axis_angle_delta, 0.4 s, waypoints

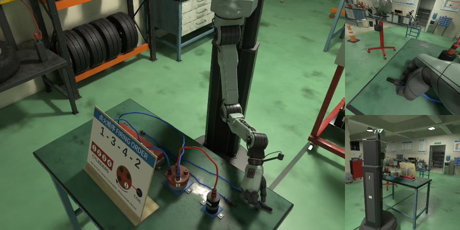R 654 390 818, 10 41 -91, 97 -22 0, 9, tips 21 37 148, 21 78 149, 8 52 89, -13 49 79. Base. Camera 1470 389 1920, -68 -35 -64, -45 90 -1

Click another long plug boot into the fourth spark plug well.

position: 0.0 0.0 -0.3; rotation: -1.00 0.04 -0.05 0.1; gripper: 1.6; thumb: -0.2 -0.5 0.1; index: -0.1 0.2 0.0; middle: -0.1 0.0 0.1; ring: 0.0 -0.1 0.1
